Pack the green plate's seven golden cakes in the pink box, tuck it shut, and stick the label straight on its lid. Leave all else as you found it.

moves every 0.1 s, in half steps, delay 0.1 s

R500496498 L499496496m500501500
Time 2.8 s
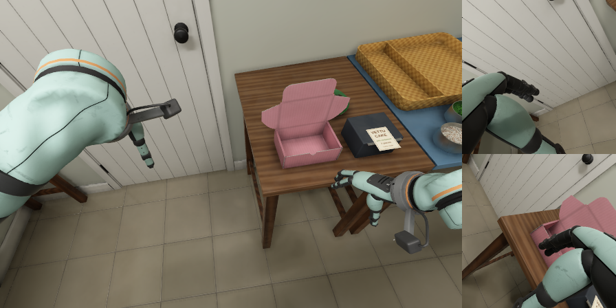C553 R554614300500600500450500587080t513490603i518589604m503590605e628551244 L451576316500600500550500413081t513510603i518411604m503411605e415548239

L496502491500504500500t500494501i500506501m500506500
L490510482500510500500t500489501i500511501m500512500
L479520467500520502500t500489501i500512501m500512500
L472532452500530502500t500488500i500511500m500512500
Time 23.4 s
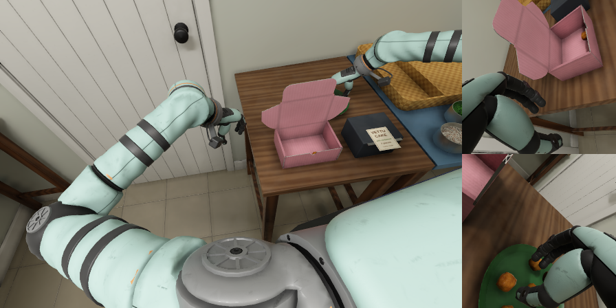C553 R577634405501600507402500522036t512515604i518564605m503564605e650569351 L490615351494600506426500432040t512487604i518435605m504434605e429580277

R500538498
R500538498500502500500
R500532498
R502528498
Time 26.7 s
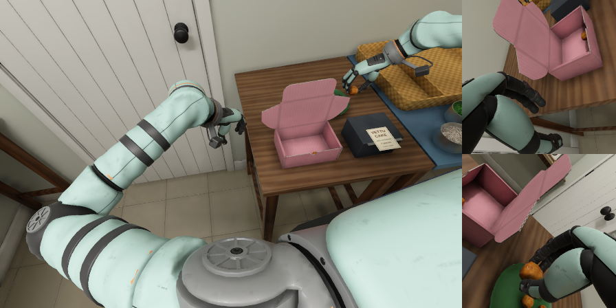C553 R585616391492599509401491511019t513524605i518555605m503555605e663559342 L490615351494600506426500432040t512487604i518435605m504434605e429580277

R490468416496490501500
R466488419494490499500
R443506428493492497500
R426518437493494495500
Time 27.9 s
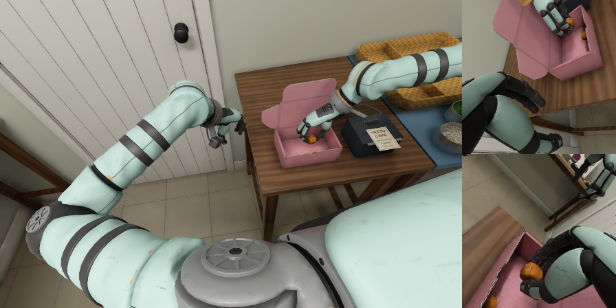C553 R545631356499600498400499498018t512524604i518555605m503555605e642571355 L490615351494600506426500432040t512487604i518435605m504434605e430580277

R480570492
R495560497
R504542497
R504522497t501502500i500499500
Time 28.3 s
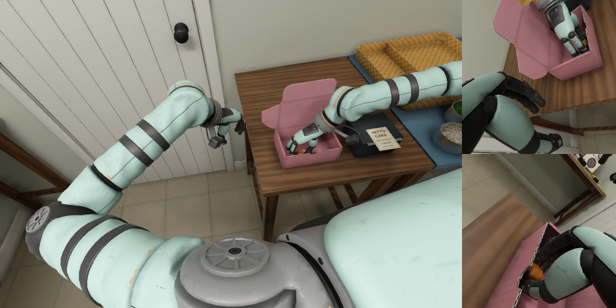C553 R541646354500600497400500498018t512524604i518555605m503555605e635582355 L490615351494600506426500432040t512487604i518435605m504434605e429580277

R502508500t500501500m500499500
Rt500499500i500501500m500501500
Rt500499500i500501500m500502500
Rt500498500i500502500m500503500
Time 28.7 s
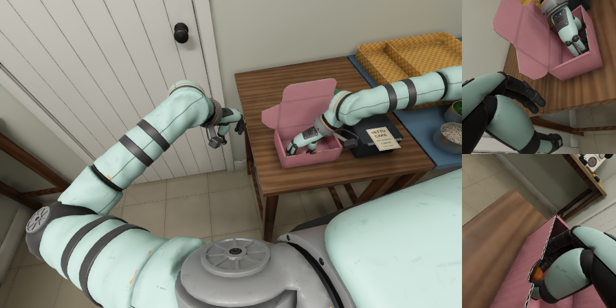C553 R541648354500600497400500498020t512523604i518555605m503556606e634584354 L490615351494600506426500432040t512487604i518435605m504434605e430580277

Rt500497500i500503500m500503500
Rt500495500i500505500m500505500
hold
hold
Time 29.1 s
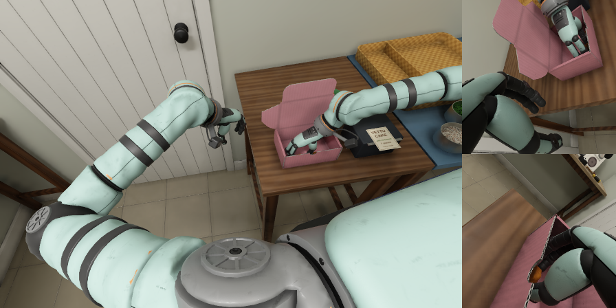C553 R541648354500600497400500498028t512519605i518559605m503560605e634584354 L490615351494600506426500432040t512487604i518435605m504434605e430580277

hold
Rt501499500i500501500
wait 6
R502482498
R502464500t500498500i500502500m500502500
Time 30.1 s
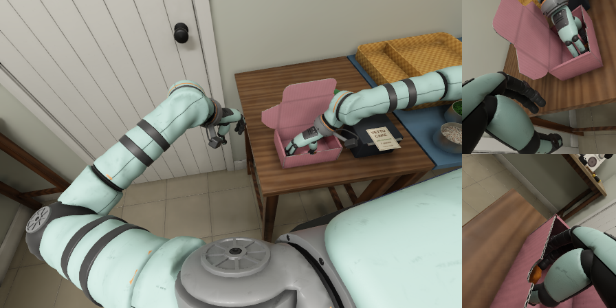C553 R541648354500600497400500498032t513517604i518562605m503562605e635584354 L490615351494600506426500432040t512487604i518435605m504434605e430580277

R506438501500502500500
R515418501500506502500
R534414508502512502500
R556422514504518501500
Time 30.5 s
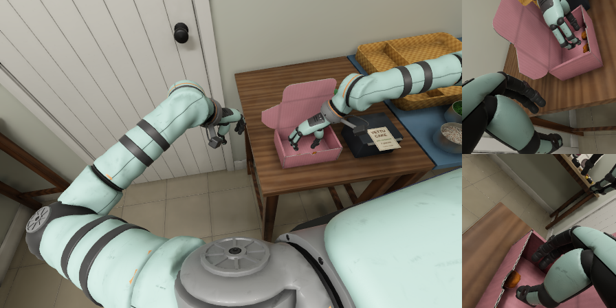C553 R544633355499600497400499502035t513516604i518563605m503564606e638576356 L490615351494600506426500432040t512487604i518435605m504434605e430580277

R571432521504520501500
R582444525504522501500
R587454528505524503500
R588462534505524503500
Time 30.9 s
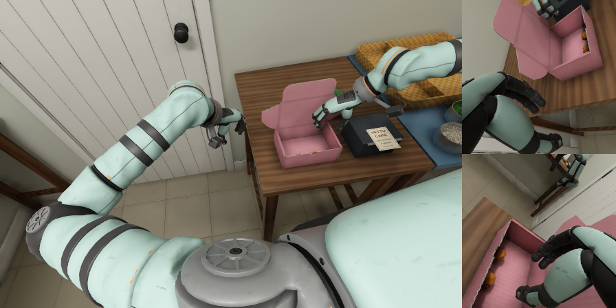C553 R560619360498600502402497518036t513515604i518564605m503564606e653563350 L490615351494600506426500432040t512487604i518435605m504434605e430580277

R587468538504524501500
R586472542506524501500
R578478554506524501500
R568486564504524501500
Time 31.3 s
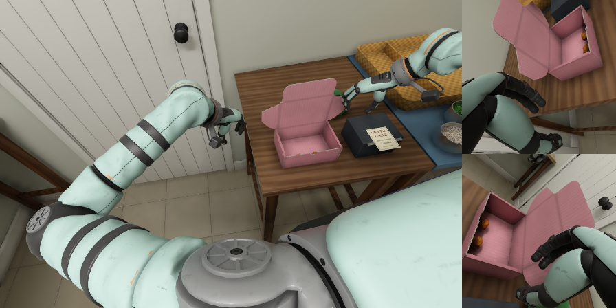C553 R580613370497600507407494536036t513515604i518564605m503564606e668551336 L490615351494600506426500432040t512487604i518435605m504434605e430580277

R546496577504524499500
R523504585504522499500
R497516590502520500500
R477526592502518498500
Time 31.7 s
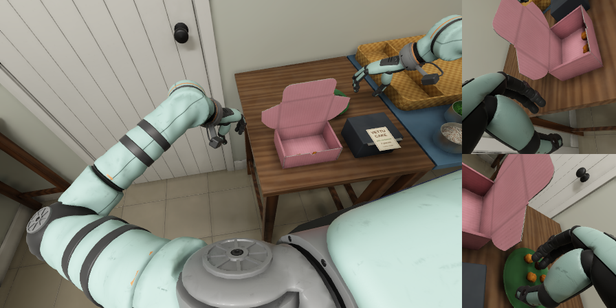C553 R588613388497600509415493552036t513515604i518564605m503564606e670550334 L490615351494600506426500432040t512487604i518435605m504434605e430580277

R467532590502518498500e444546560
R464534587500518498500e438542557
R464536585499520496500
R466538584499522496500
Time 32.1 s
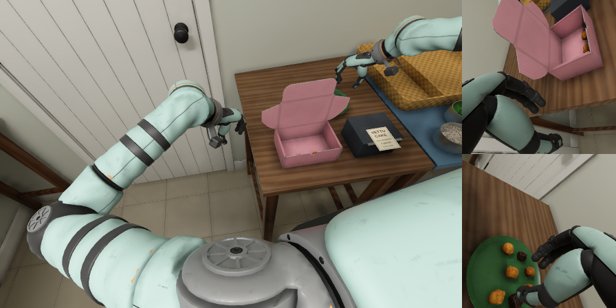C553 R582621408500600507423495563036t513515604i518564605m503564606e659559346 L490615351494600506426500432040t512487604i518435605m504434605e429580277

R466544584499524496500
R467542580499524496500
R472534565499520496500
R478524545499514496500
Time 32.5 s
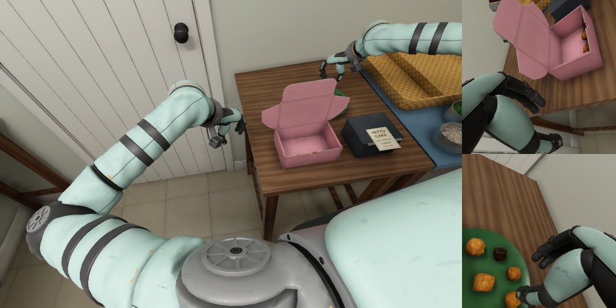C553 R576631427504600504435499576036t513515604i518564605m503564606e642568356 L490615351494600506426500432040t512487604i518435605m504434605e429580277

R488512521502508498500
hold
hold
hold
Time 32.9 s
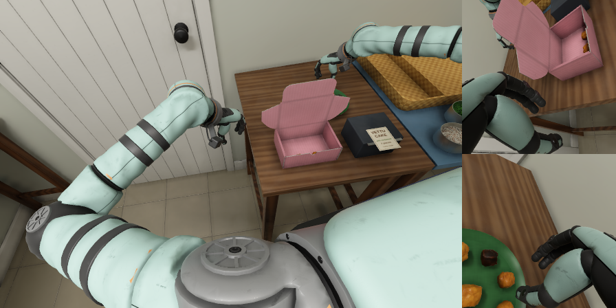C553 R574633431505600504439500579036t513515604i518564605m503564606e635571358 L490615351494600506426500432040t512487604i518435605m504434605e429580277

hold
hold
R498496498
R498496498
hold
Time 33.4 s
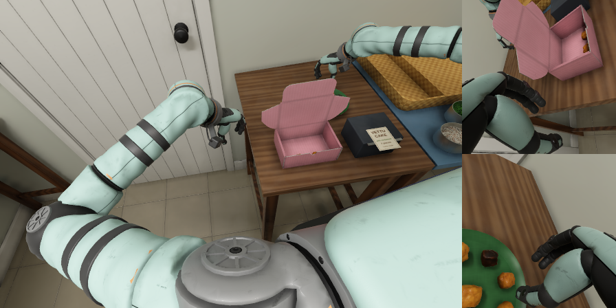C553 R574633431505600504439500579036t513515604i518564605m503564606e635571358 L490615351494600506426500432040t512487604i518435605m504434605e429580277

hold
R500512498
R500530498
R499538496500502500500
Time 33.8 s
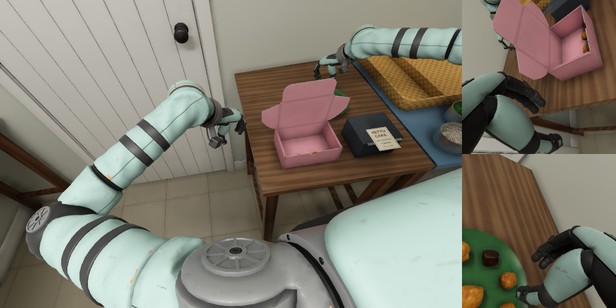C553 R574636432505600504439500579036t513515604i518564605m503564606e634572358 L490615351494600506426500432040t512487604i518435605m504434605e429580277

R499536496
R500532498
R502526498
R501518496
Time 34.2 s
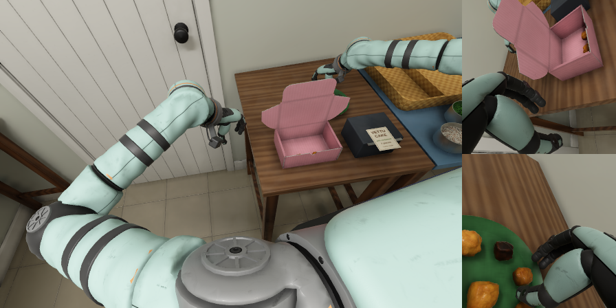C553 R574644431505600504439500580036t513515604i518564605m503564606e631577358 L490615351494600506426500432040t512487604i518435605m504434605e429580277

R499512496
hold
R502498498
Rt500503500i500497500m500497500
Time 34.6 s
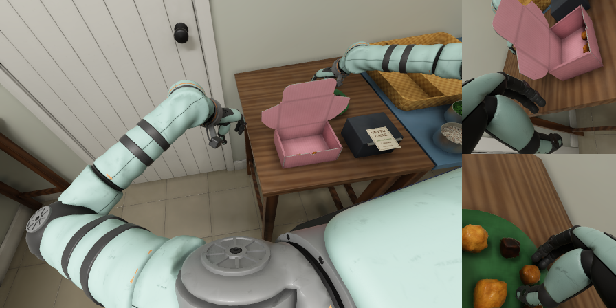C553 R574647431505600504439500580036t513515604i518564605m503564606e630579358 L490615351494600506426500432040t512487604i518435605m504434605e429580277

Rt500509500i500492500m500491500
Rt500512500i500488500m500487500
Rt500502500i500499500m500499500
Rt500503499i500498499m500499499
Rt500499500i500496500m500496500
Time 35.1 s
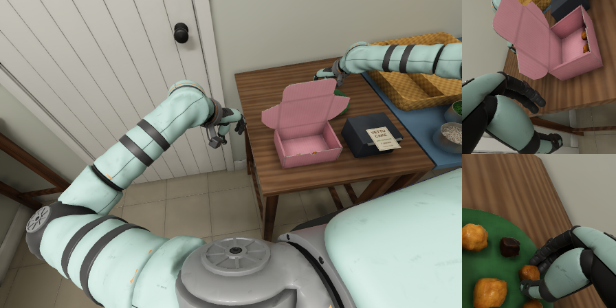C553 R574647431505600504439500580018t513524605i518555605m503554606e631579358 L490615351494600506426500432040t512487604i518435605m504434605e429580277

Rt500503499i500496499m500496499
Ri500497500
Rt500504499m500499499
R500490498t500503500
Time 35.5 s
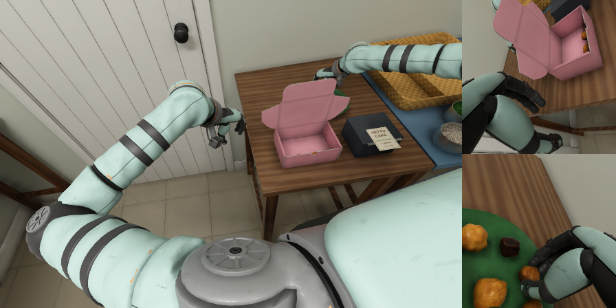C553 R574647431505600504439500580017t513524604i518553605m503553605e631579358 L490615351494600506426500432040t512487604i518435605m504434605e429580277

R500480498
R499466496
R501458496i500498499m501498500
R502460498
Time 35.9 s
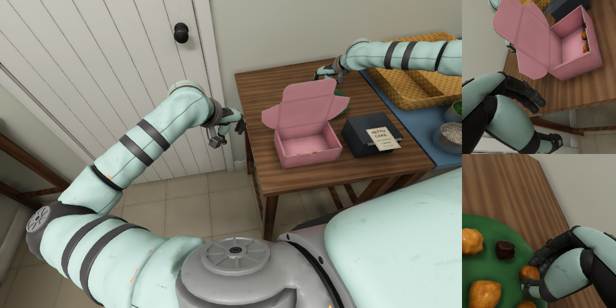C553 R574643431506600504439500580016t513525604i518553605m503553605e632577358 L490615351494600506426500432040t512487604i518435605m504434605e429580277

R500468498e501480504
R500480498
hold
hold
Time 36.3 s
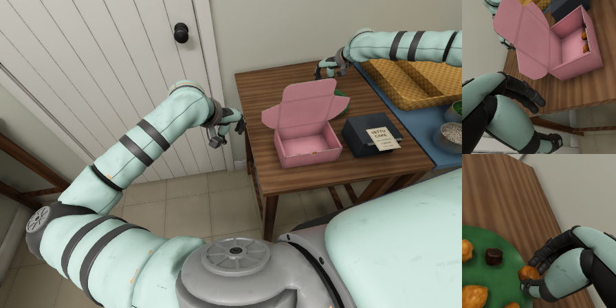C553 R574637431506600504439500580015t513524605i518553605m504552605e633573358 L490615351494600506426500432040t512487604i518435605m504434605e429580277

hold
hold
Rt501503499
R501496496
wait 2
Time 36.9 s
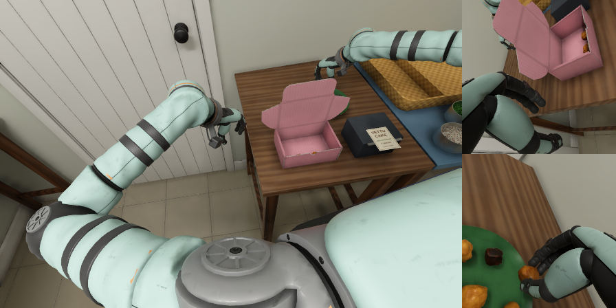C553 R574637431505600504439500580015t513525604i518553605m504552605e633573358 L490615351494600506426500432040t512487604i518435605m504434605e429580277

hold
R505486483500498502500
R512474465500496502500
R522456445500492502500
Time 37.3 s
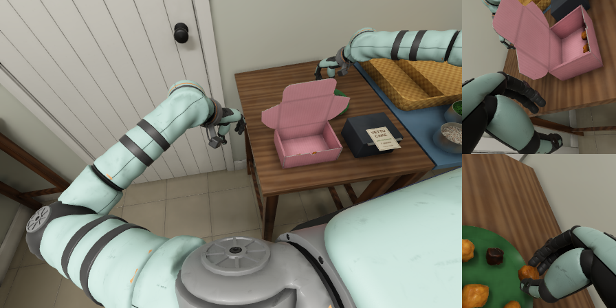C553 R574636430505600504439500579015t513525604i518553605m504552605e635572358 L490615351494600506426500432040t512487604i518435605m504434605e429580277

R527444428501490504500
R529440417499490506500
R530442413499490506500
R527446411499490504500
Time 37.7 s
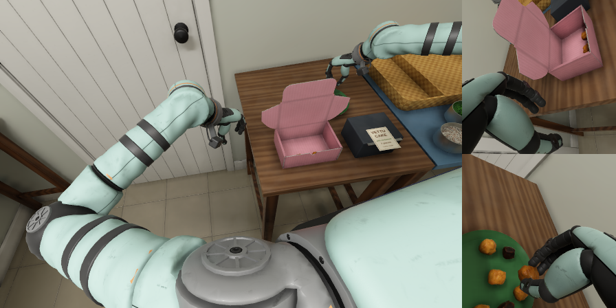C553 R579625416502600506434497575015t513525604i518553605m504552605e651564352 L490615351494600506426500432040t512487604i518435605m504434605e429580277

R527452409498490502500
R524458406498488502500
R521466400498490502500
R511476398498490502500
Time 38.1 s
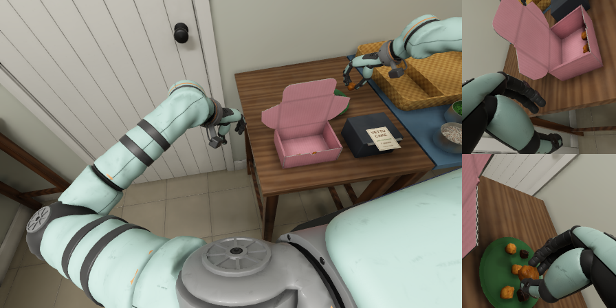C553 R585615396499600507428494570015t513525604i518553605m504552605e664555341 L490615351494600506426500432040t512487604i518435605m504434605e429580277

R498488398496490501500
R476504411496490499500
R453520426495492497500
R432534446495494497500e457548551
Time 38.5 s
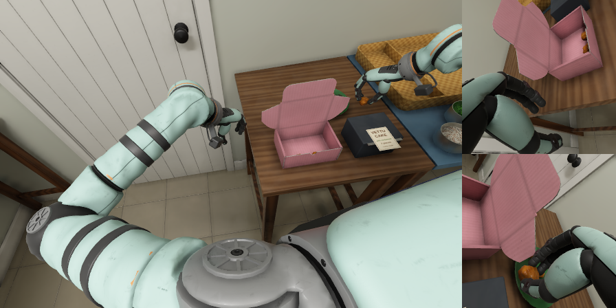C553 R584613374498600506424495564015t513525604i518553605m504552605e670550334 L490614351494600506426500432040t512487604i518435605m504434605e430580277

R419546463498494498500
R416554476498494498500
R422560485497496496500
R437570490499498496500
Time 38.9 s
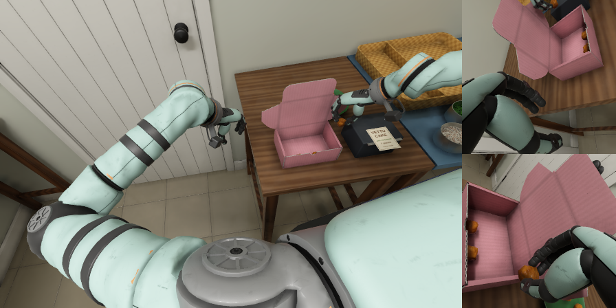C553 R567624366500600503421498561015t513525604i518553605m504552605e658564346 L490615351494600506426500432040t512487604i518435605m504434605e429580277

R454578495500498498500
R477574496
R496564499
R502544498
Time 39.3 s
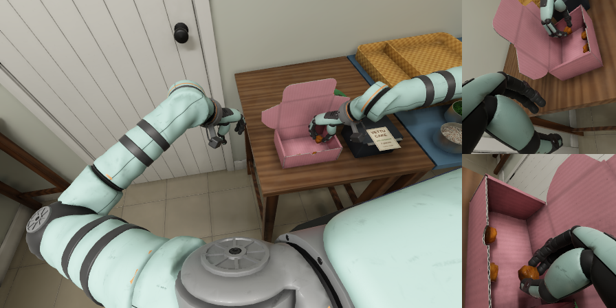C553 R556640365502600502420501560015t513525604i518553605m504552605e647580350 L490615351494600506426500432040t512487604i518435605m504434605e429580277

R504524497i500499500
Rt500501500m500499500
R502500500t500499500i500501500m500501500
Rt500498500i500501500m500502500
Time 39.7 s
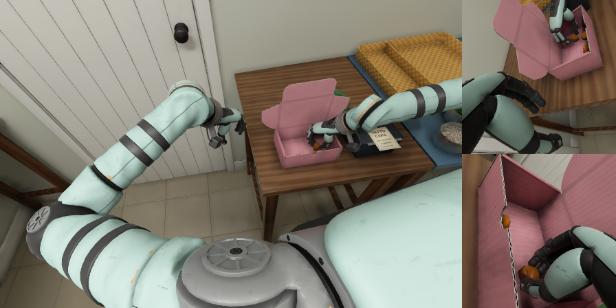C553 R556647365502600502420500560015t513525604i518553605m504552605e646585349 L490615351494600506426500432040t512487604i518435605m504434605e429580277

Rt500498500i500502500m500503500
Rt500497500i500503500m500503500
Rt500494500i500507500m500507500
hold
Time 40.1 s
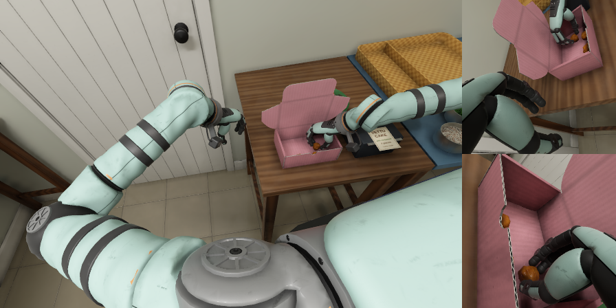C553 R556647365502600502420500560020t513523604i518555605m504555605e646585349 L490615351494600506426500432040t512487604i518435605m504434605e429580277

Rm500505500
hold
hold
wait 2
R500482498
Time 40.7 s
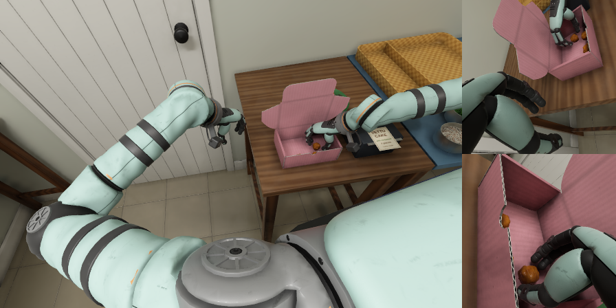C553 R556647365502600502420500560031t513517604i518561605m504562605e647585349 L490615351494600506426500432040t512487604i518435605m504434605e429580277

R502462498t500497500i499503500m500502500
R508436498500496500500
R518416497500490502500t500498500
R540414498500480502500
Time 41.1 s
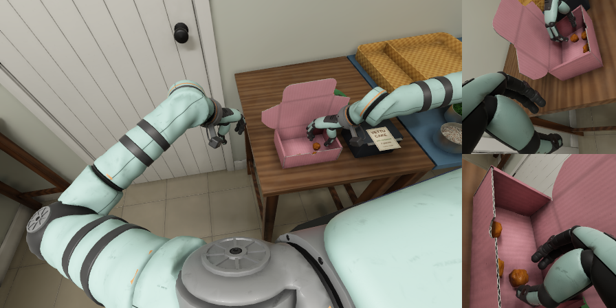C553 R557640365502600502419500559034t513516604i518563605m504563605e648579350 L490615351494600506426500432040t512487604i518435605m504434605e429580277

R563422500498474502500
R576430501499470504500
R583440506499468504500
R583448518498468502500
